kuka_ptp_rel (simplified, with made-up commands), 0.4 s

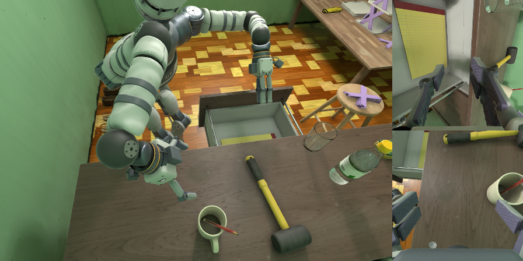R joints 159 -6 -65 86 71 -96 -116, 468 -345 148, 29 44 -85, 78 -63 -6, 120. L joints 104 54 115 119 76 64 111, 494 107 66, 50 -49 -71, 51 -50 70, 46. Torso joints 357. Camera 605 -507 650, -32 46 -83, 80 60 2

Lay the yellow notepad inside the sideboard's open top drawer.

R: PTP_REL {A1 -0.02, A2 0.02, A3 0.01, A4 -0.05, A5 0.01, A6 0.00, A7 0.03}
R: GRIP(120.0)
L: PTP_REL {A1 6.35, A2 1.67, A3 2.99, A4 0.20, A5 7.53, A6 4.99, A7 -0.40}
L: GRIP(119.9)
